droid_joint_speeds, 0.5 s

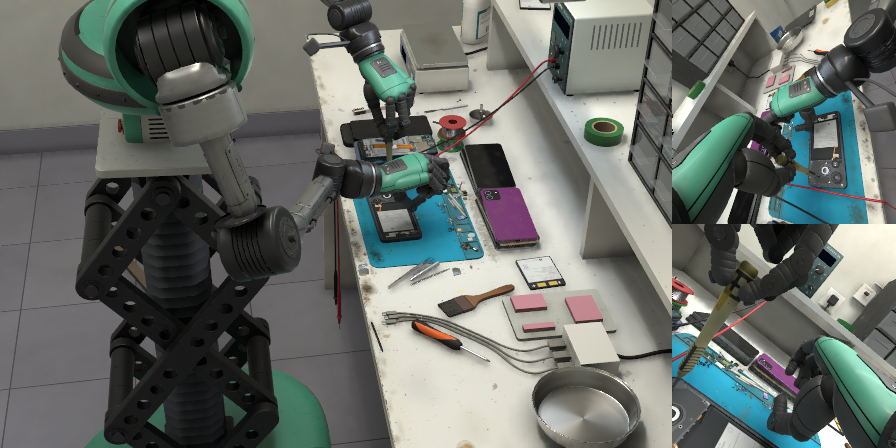R joints 18 20 -73 93 122 55 -87, 429 51 816, 61 12 -79, 77 16 62, 16, tips 17 25 106, 17 68 107, 6 44 74, -10 41 66, -21 39 60. L joints 50 73 -81 125 66 -30 -9, 358 146 893, 7 -7 -100, -50 86 -9, 4, tips 15 -38 124, 24 -57 125, 6 -58 125, -10 -43 56, -22 -42 51. Torso joints 343. Base. Camera 75 -1509 1888, 9 81 -58, 99 -12 -1

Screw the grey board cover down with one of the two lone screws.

[0.00, 0.00, 0.00, 0.00, 0.00, 0.00, 0.00, 0.84, 0.000, 0.000, 0.000, 0.000, 0.000, 0.000, 0.000, 0.000, 0.000, 0.000, 0.000, 0.000, 0.000, 0.000, 0.000, 0.00, 0.00, 0.00, 0.00, 0.00, 0.00, 0.00, 1.00, 0.000, 0.000, 0.000, 0.000, 0.000, 0.000, 0.000, 0.000, 0.000, 0.000, 0.000, 0.000, 0.000, 0.000, 0.000, 0.000, 0.000, 0.000, 0.000]
